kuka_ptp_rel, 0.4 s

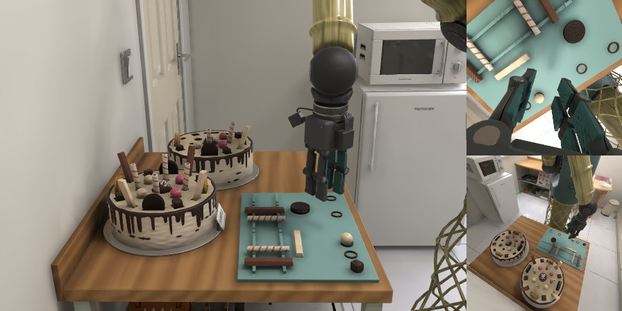R joints 135 3 34 118 129 37 -40, 590 15 118, -1 -6 -100, -94 -33 3, 35. Torso joints 704. Base. Camera 1002 799 512, -26 -90 -35, -96 28 -2

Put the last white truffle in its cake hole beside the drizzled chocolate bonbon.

PTP_REL {A1 -2.81, A2 -4.94, A3 0.53, A4 0.45, A5 -3.83, A6 -6.71, A7 1.88}
SET_torso({t1 -1.0})
